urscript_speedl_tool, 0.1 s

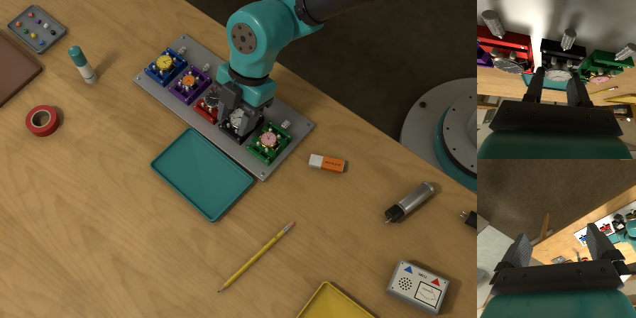R 20 578 873, 0 100 0, 36 0 -93, 94. L -82 854 485, -27 91 -32, 75 -1 -66, 41. Camera 1699, -8 90 43, 100 9 0

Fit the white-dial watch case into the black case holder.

speedl(in_tool([0.000, 0.000, 0.000, 0.00, 0.00, 0.00]), a=5) # right
rq_move(0) # right
speedl(in_tool([0.000, 0.000, 0.000, 0.00, 0.00, 0.00]), a=5) # left
rq_move(112) # left
